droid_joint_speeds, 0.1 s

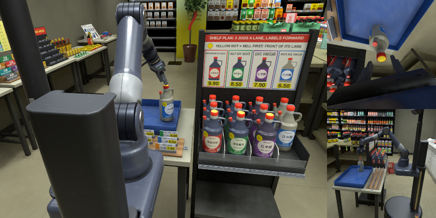R joints -6 47 63 -25 60 -109, 661 -22 254, 24 -34 -91, 82 57 0, 52. Torso joints 575. Base. Camera -480 -220 642, 89 16 -44, 16 -99 -2

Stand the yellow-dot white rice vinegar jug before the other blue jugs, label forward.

[0.08, 0.13, 0.08, 0.01, -0.28, 0.03, 0.53, -0.001, 0.000, 0.000, 0.00]
